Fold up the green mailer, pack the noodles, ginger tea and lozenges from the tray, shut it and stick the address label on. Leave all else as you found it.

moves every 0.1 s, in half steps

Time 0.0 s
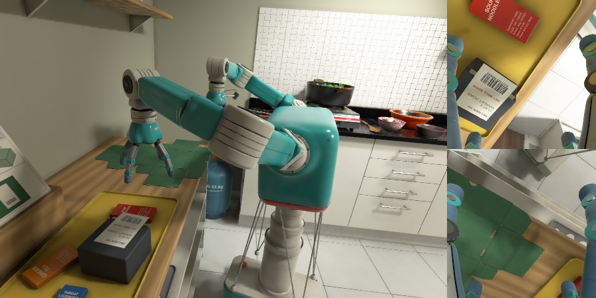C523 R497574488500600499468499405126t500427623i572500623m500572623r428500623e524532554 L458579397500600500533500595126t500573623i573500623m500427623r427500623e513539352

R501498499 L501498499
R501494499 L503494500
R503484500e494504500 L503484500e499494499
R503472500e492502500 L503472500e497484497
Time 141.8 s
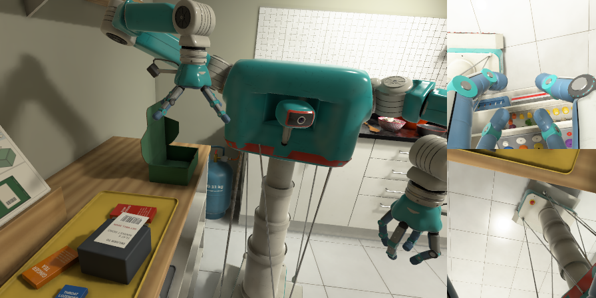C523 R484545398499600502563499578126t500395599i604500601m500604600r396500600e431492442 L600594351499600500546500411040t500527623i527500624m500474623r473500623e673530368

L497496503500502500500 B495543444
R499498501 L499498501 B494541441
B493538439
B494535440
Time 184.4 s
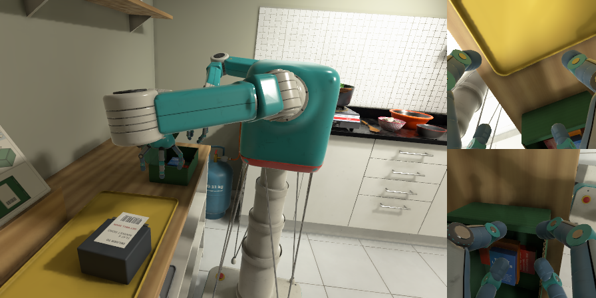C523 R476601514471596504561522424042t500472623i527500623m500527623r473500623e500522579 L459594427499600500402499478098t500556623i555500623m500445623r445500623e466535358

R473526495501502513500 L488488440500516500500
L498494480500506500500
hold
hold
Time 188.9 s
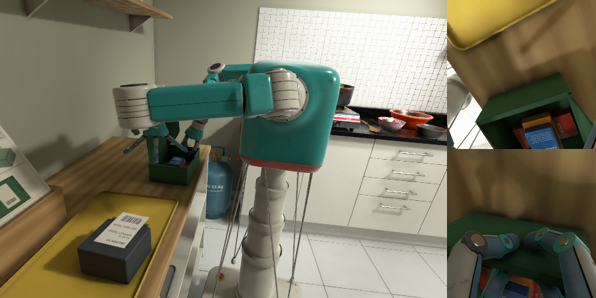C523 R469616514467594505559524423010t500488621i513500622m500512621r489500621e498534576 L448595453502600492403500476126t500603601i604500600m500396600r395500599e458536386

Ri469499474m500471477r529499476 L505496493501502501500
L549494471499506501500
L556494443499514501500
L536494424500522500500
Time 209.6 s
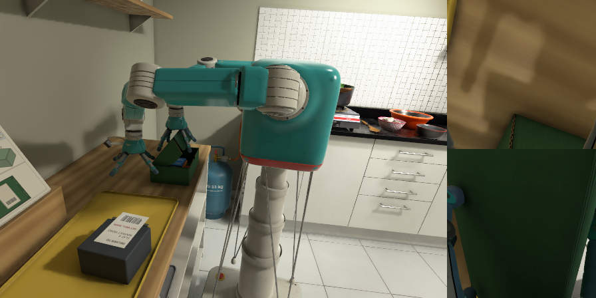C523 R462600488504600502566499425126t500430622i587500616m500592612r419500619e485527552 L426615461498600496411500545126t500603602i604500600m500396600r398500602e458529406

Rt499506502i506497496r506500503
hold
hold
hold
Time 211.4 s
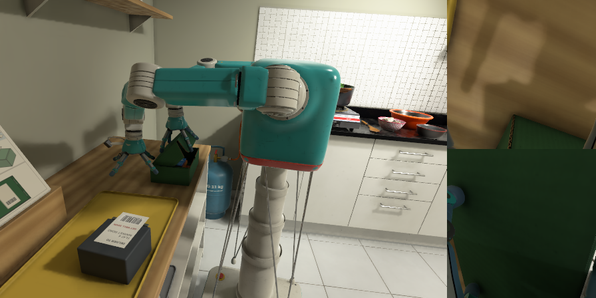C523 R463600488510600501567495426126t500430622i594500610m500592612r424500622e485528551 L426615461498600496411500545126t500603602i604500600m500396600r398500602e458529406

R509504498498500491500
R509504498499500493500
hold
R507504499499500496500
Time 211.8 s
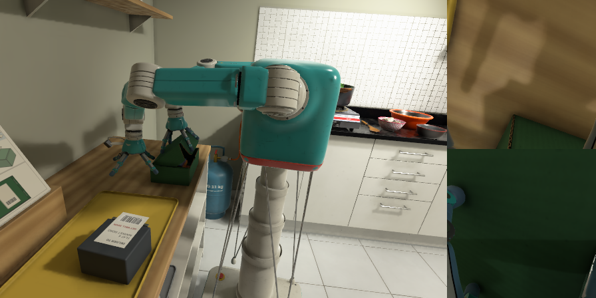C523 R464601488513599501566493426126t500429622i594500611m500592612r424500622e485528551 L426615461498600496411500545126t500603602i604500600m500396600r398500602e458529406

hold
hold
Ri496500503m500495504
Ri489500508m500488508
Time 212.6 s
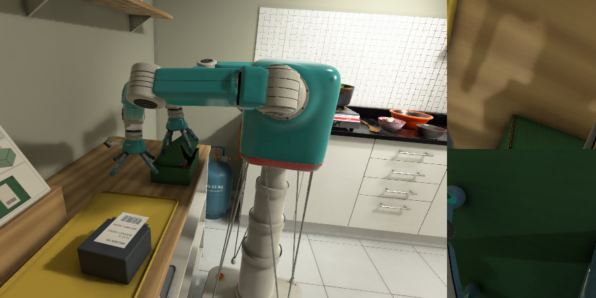C523 R464601488513599501566492426126t500430622i588500615m500586616r424500622e485528551 L426615461498600496411500545126t500603602i604500600m500396600r398500602e458529406

Ri502498498m497502498r503500501
hold
hold
Ri495500504m500498501
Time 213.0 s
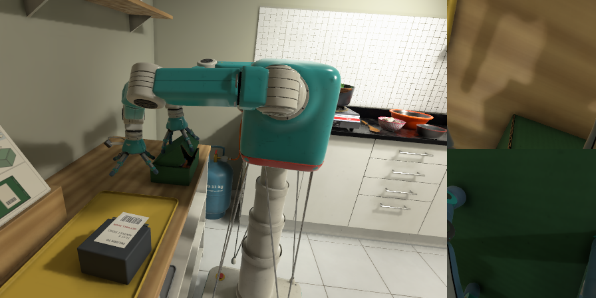C523 R464601488513599501566492426126t500430622i592500612m500588614r424500622e485528551 L426615461498600496411500545126t500603602i604500600m500396600r398500602e458529406

R503504497499500499500m500495503
R506506497498500504500m500493504
R506508497498500510500i497500502
R506508497500500511500m500495503
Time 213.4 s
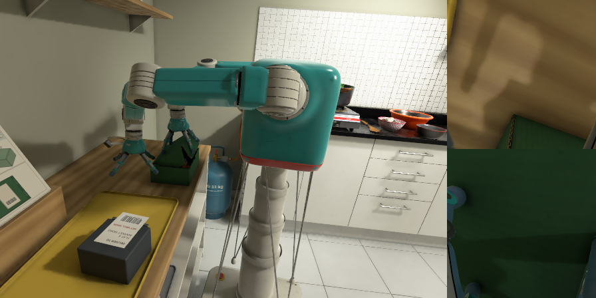C523 R465602488507600501567496426126t500430622i591500613m500585616r425500622e485528552 L426615461498600496411500545126t500603602i604500600m500396600r398500602e458529406

R506506497500500508500m500496502
hold
hold
Ri501500499m500496503
Ri497500503m500485508
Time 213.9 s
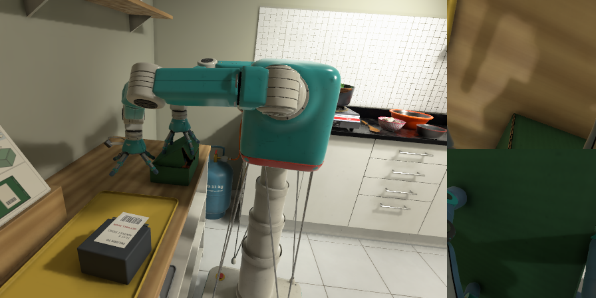C523 R465602488504600501567498426126t500431622i590500614m500584616r425500622e485528552 L426615461498600496411500545126t500603602i604500600m500396600r397500602e458529406

hold
Rt500504501m500488506
Ri500499500m499493503r503500500
Ri501499499m498496502
Ri501498499m498497501
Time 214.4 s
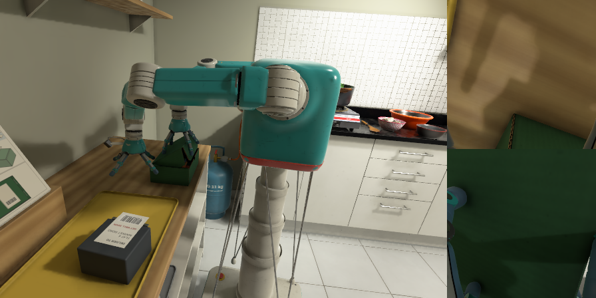C523 R465602488504600501567498426126t500431622i588500616m500579620r426500622e486528552 L426615461498600496411500545126t500603602i604500600m500396600r397500602e458529406

hold
hold
hold
Ri492500505m500491505r502500500
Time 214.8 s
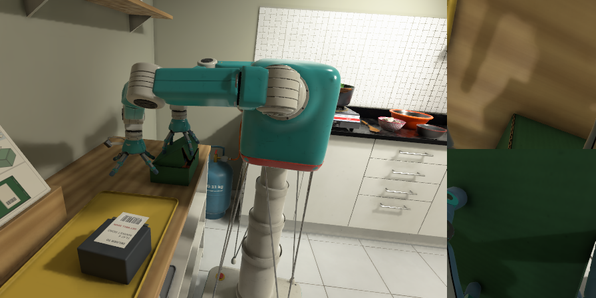C523 R465602488504600501567498426126t500431622i588500615m500580619r426500622e485528552 L426615461498600496411500545126t500603602i604500600m500396600r397500602e458529406

Ri486500508m500487506
hold
Ri485500507m500490504r502500500
Ri484500506m499496501r503500500
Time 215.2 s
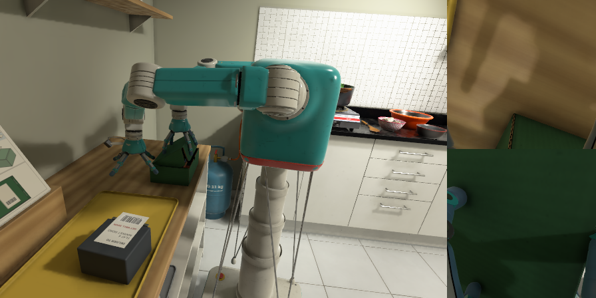C523 R465602488505600501567498426126t500431622i577500621m500573622r427500621e485528552 L426615461498600496411500545126t500603602i604500600m500396600r397500602e458529406

Rt500504500i483500506m498499500
Ri483500505m498501500r502499500
hold
hold
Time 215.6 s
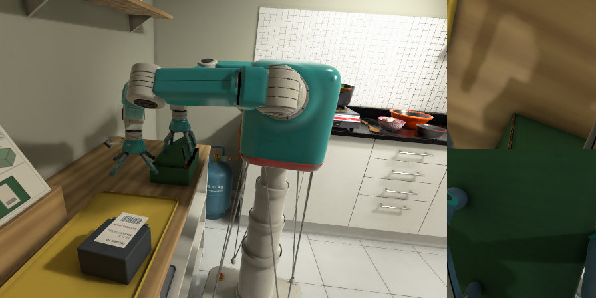C523 R465602488505600501567498426126t500431621i571500623m500574622r428500621e486528552 L426615461498600496411500545126t500603602i604500600m500396600r397500602e458529406

hold
hold
R501506499498500507500
R504512499499500514500
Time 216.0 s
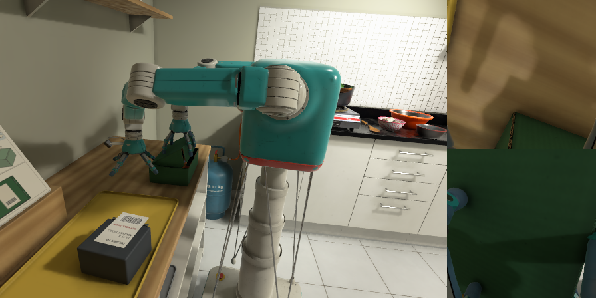C523 R465603488502600501567499426126t500432621i569500624m500574623r428500621e486528553 L426615461498600496411500545126t500603602i604500600m500396600r397500602e458529406

R507516499501500516500
R507516499501500516500
R506514500501498513500
R504512499500498511500
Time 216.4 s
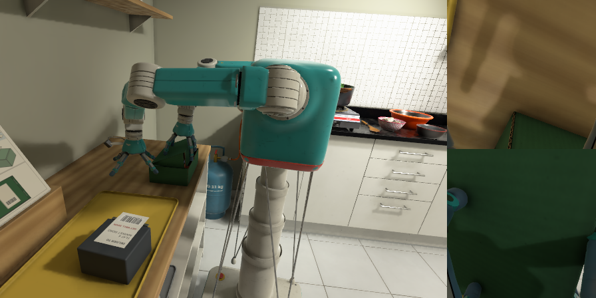C523 R466606488489599503567510426126t500432621i568500624m500574623r428500620e486528553 L426615461498600496411500545126t500603602i604500600m500396600r397500601e458529406

R504508499
hold
R500502500499500499500
hold
Ri507500498m500507497
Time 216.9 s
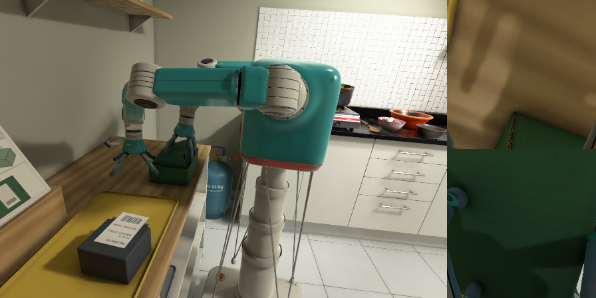C523 R466606488487599503566511426126t500432621i568500624m500574622r428500620e486528553 L427615461498600496411500545126t500603602i604500600m500396600r397500601e458529406

Ri515500494m500510495
Ri519500490
R503502500i519500488
Ri515500489r501500500
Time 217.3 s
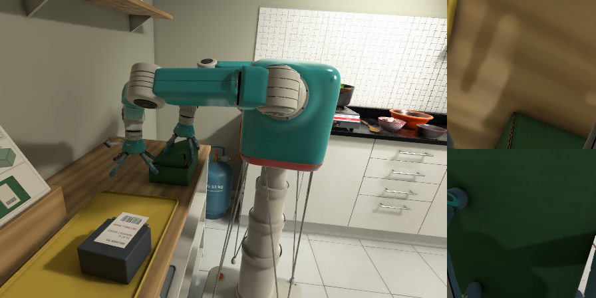C523 R466606487487599503566511426126t500432621i587500615m500583618r428500620e486528553 L426615461498600496411500545126t500603602i604500600m500396600r397500601e458529406

Ri501500500
Ri492500506
hold
hold
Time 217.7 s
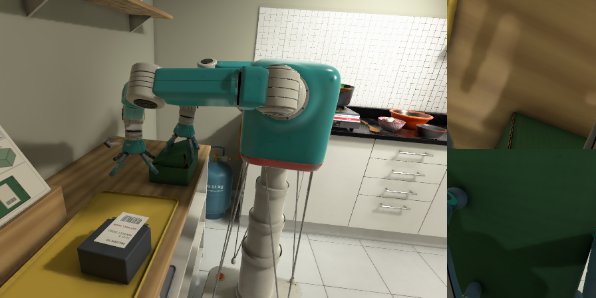C523 R466606488487599503566511426126t500431621i586500617m500584618r428500620e486528553 L426615461498600496411500545126t500603602i604500600m500396600r397500601e458529406

hold
R506504500499500490500
R507506499498500483500
R508510500498500480500i497500501
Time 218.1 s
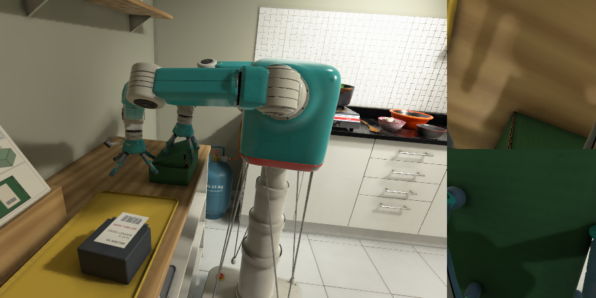C523 R466607487493600503567507426126t500431621i585500618m500584618r428500620e486529553 L426615461498600496411500545126t500603602i604500600m500396600r396500601e458529406

R510516502497500479500i497500501
R507510499496500481500
R507508499498500483500
R506506497498500486500i501500500
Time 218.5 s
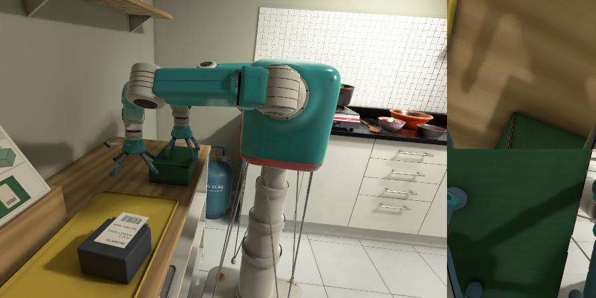C523 R468609487505600502567498426126t500431621i582500618m500584618r429500620e486531552 L426615461498600496411500545126t500603602i604500600m500396600r396500601e458529406

R504504499
Rt500504500
R501498499500500500500
hold
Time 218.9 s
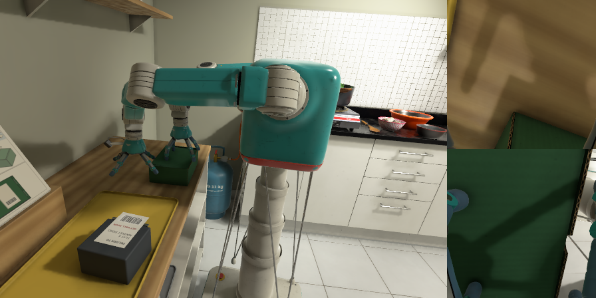C523 R467609487506600502567497426126t500434621i583500618m500584618r429500620e486532551 L426615461498600496411500545126t500603602i604500600m500396600r396500601e458529406

Rt500503500
hold
Rt500501500
hold
R504498502500500497500 L503498500
R507502502499500493500 L504498502
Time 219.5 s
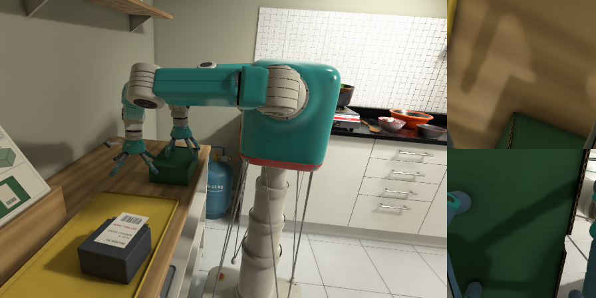C523 R468609487508600502567496426126t500435621i583500618m500584618r429500620e486532551 L426615461498600496410500545126t500603602i604500600m500396600r396500600e458529406

hold
R506504500 L501498501
hold
Rr501500500
Lt500502498i499500501m500501501r501500501
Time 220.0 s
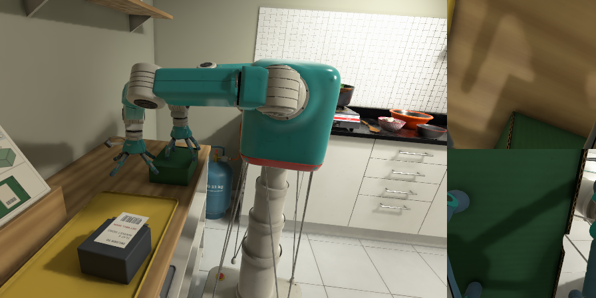C523 R468609487509600502567495426126t500434620i583500618m500584618r429500620e486532551 L427615461498600496411500545126t500603602i604500600m500396600r396500600e458529407

R508480509 L503478486t500494504i490500509m500510509r510500509
R511446520499502499500 L506450468t500490508i488500510m500512510r511500510
R517436545499502501500r501500499 L516430453t500487510i492500506m500508506r508500506
R527452576500502503500i501500499 L531422442500498500500t500488509i498500500m500502500r502500500
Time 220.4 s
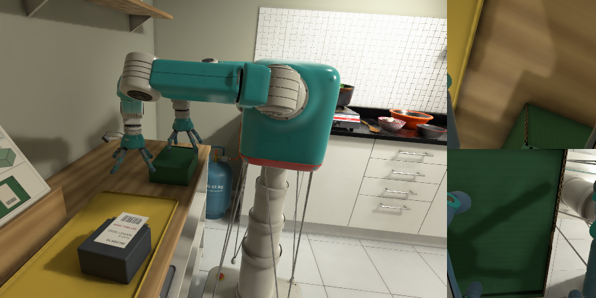C523 R469602491509600501567495426126t500435621i583500619m500584618r430500620e487527558 L427609457498600496411500545126t500596607i593500612m500407612r407500612e457521399

R524472567500500503500 L527442453t500491507i502500497m500498497r498500497
R512488530 L514476479t500493506i512500489m500488489r488500489
Lt500488508i515500485m500485485r485500485
Lt500487508i513500487m500487487r487500487
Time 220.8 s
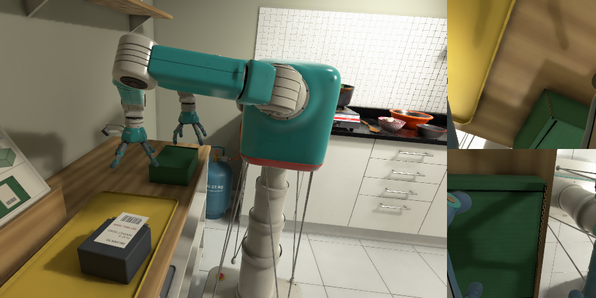C523 R473597501507600501567496426126t500436621i584500618m500584618r431500619e491524567 L432600449498600496410500544126t500584617i595500610m500405610r405500610e457514391

Lt500487505
Lt500491502
R505494509 L505492490500498500500
R515484543500500503500 L513478455503494500500t500499500
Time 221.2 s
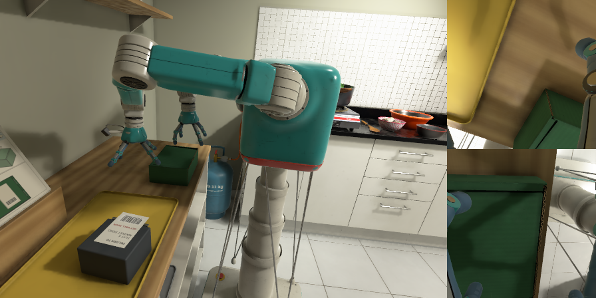C523 R473597502507600501567496426126t500436621i584500618m500584618r430500619e492524567 L432600448498600496410500543126t500568623i604500601m500396601r396500601e457514390

R528474578500500506500 L523464422503488500500t500501500
R536468592500502506500 L526462402504484499500
R536468595501502504500 L524470396504482499500
R532468593501500504500 L521474396504482499500t500502500
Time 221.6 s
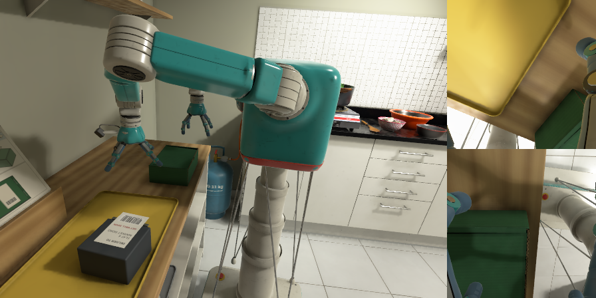C523 R479592518504600501566498425126t500436621i584500618m500584618r430500619e505518584 L436593432498600498406499535126t500569623i604500600m500396600r396500600e462507370

R528470586501500504500 L522476398501484499500i492500509m500508509r508500509
R519482550 L531486398486490502500t500507498i496500504m500504504r504500504
R508492514 L538498400473494506500t500498500i488500509m500512509r512500509e528478463
R500498500 L538504400467496509500t500496500i489500507m500511507r511500507e525478471
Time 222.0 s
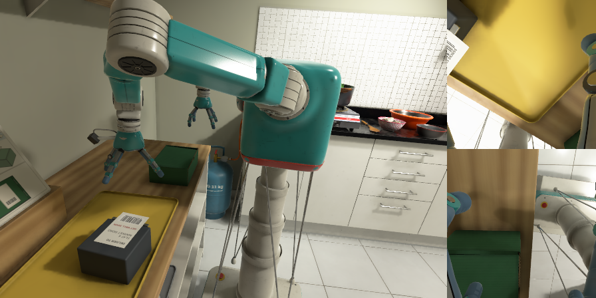C523 R484588532502600501566500425126t500436621i584500618m500584618r430500619e515515593 L443590406496599490403499525126t500574622i597500607m500403607r403500607e471502354

L539504401466496507500t500495501i487500509m500512509r513500509
L542502401466496507500t500499500i488500508m500512508r512500508
L537502411470496506500i488500508m500512508r512500508
L520500448483498505500t500512495i489500507m500513508r511500507
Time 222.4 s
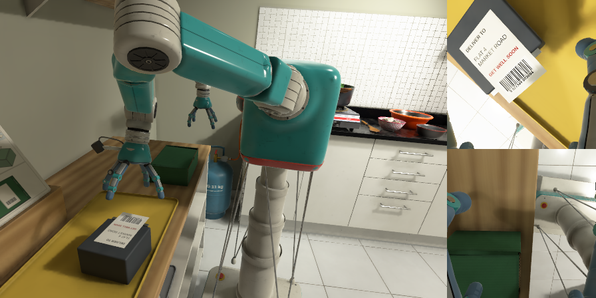C523 R483588532502600501566500425126t500436621i584500618m500584618r430500619e515515593 L451592385492594466402499522126t500569623i582500618m500418618r418500618e476500347

L506500483i489500505m500512505r511500505
L501498499i489500503m500512503r511500503
L501498501499500499500i490500502m500510502r510500502
Lt500499501i491500502m500508501r509500502
